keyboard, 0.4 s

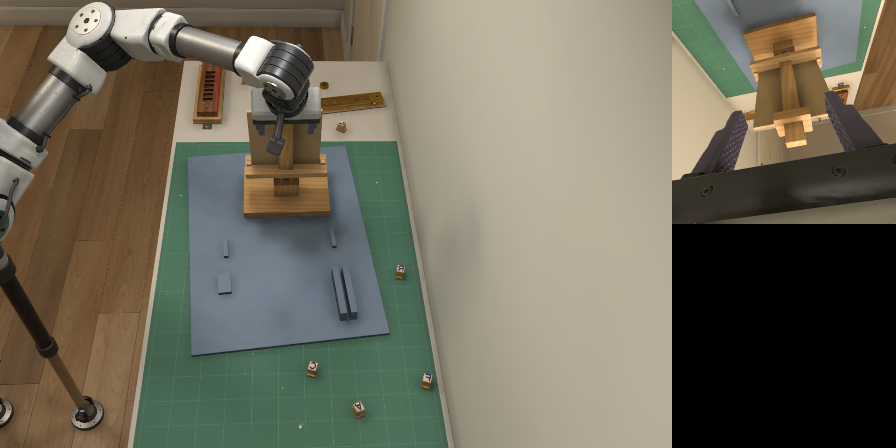R -52 798 897, -3 89 45, -100 1 -8, 76. Base. Camera 1182, 4 76 65, 100 -5 0

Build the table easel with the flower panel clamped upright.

> s1
